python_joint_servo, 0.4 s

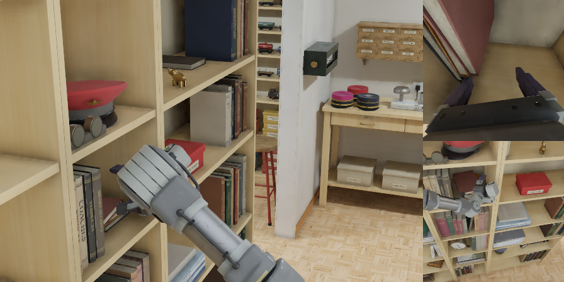R joints -47 50 -56 106 162 54 -55, 720 125 80, 95 29 -12, 4 28 96, 94. Torso joints 514. Camera -710 494 686, 87 -38 -31, -40 -92 0
arm.servo_j([-0.823, 0.879, -0.982, 1.847, 2.826, 0.947, -0.958])
arm.gripper.move(0.094)
torso.move(0.514)

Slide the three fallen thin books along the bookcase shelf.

arm.servo_j([-0.859, 0.838, -1.005, 2.044, 2.842, 1.089, -1.021])
